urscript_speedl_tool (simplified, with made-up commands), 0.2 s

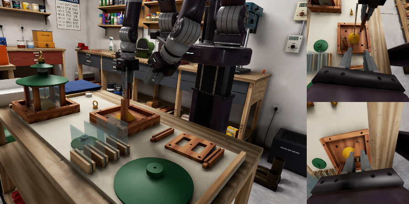R -106 216 882, 0 100 0, 66 0 75, 19. L 5 145 703, -39 76 53, 81 0 59, 36. Base. Camera 1175, 2 31 95, 100 -7 0

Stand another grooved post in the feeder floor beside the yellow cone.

right: speedl(in_tool([-0.001, -0.001, 0.022, 0.00, 0.00, 0.00]), a=5)
right: rq_move(254)
left: speedl(in_tool([-0.001, 0.000, -0.002, 0.00, 0.00, 0.00]), a=5)
left: rq_move(157)
set_base([0.000, 0.000, 0.00])
